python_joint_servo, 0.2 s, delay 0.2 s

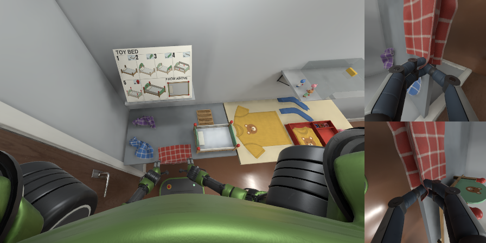R joints -54 -20 78 -6 -51 57, 301 -69 38, 74 4 -67, 67 -3 74, 0, tips 0 -6 146, 12 4 147, -12 5 148. L joints -30 -28 83 -5 -48 34, 294 165 38, 74 0 -67, -67 0 -74, 0, tips 0 2 146, 12 -7 148, -12 -2 146. Torso joints 836. Base. Camera 95 -4 1063, 47 -3 -88, -6 -100 0
right.servo_j([-0.941, -0.357, 1.368, -0.102, -0.893, 0.998])
right.gripper.move(0.000)
right.move_thumb(0.000, -0.006, 0.146)
right.move_index(0.012, 0.004, 0.147)
right.move_middle(-0.012, 0.005, 0.148)
left.servo_j([-0.527, -0.495, 1.444, -0.093, -0.831, 0.589])
left.gripper.move(0.000)
left.move_thumb(0.000, 0.002, 0.146)
left.move_index(0.012, -0.007, 0.148)
left.move_middle(-0.012, -0.002, 0.146)
torso.move(0.836)
base.move(0.000, 0.000, 0.000)

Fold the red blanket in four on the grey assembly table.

right.servo_j([-0.940, -0.353, 1.358, -0.102, -0.887, 0.998])
right.move_thumb(0.000, 0.008, 0.139)
right.move_index(0.012, -0.006, 0.142)
right.move_middle(-0.012, -0.007, 0.142)
left.servo_j([-0.523, -0.488, 1.427, -0.093, -0.821, 0.586])
left.move_thumb(0.000, -0.010, 0.139)
left.move_index(0.012, 0.005, 0.142)
left.move_middle(-0.012, 0.005, 0.142)
